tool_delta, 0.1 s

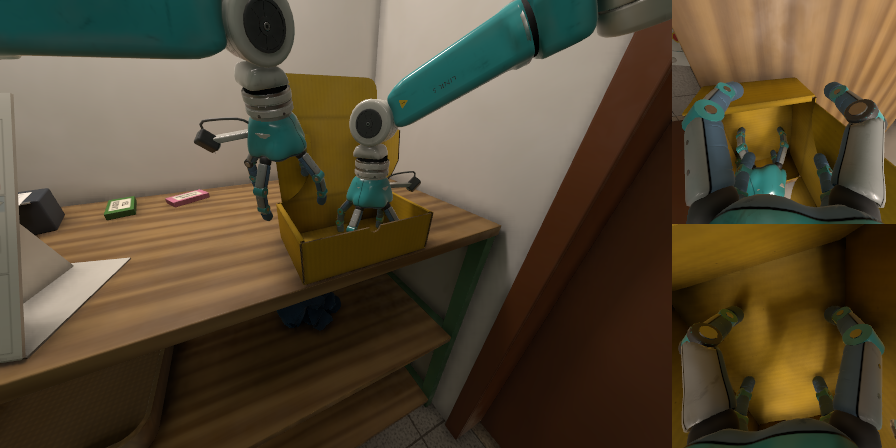R 63 238 398, -1 100 -1, -57 -1 -82, 110, tips 0 -62 123, 62 0 123, 0 61 123, -62 0 123. L -83 128 367, 2 95 31, -93 -9 35, 110, tips 0 62 123, 62 0 123, 0 -62 123, -64 0 123. Base. Head -16 28. Camera 1102, 0 47 88, 100 0 0

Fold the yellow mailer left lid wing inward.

R501500506500499500499t500500500i492500502m500500500r502500501 L529499492500500500499t500500500i501500501m500500500r498500499
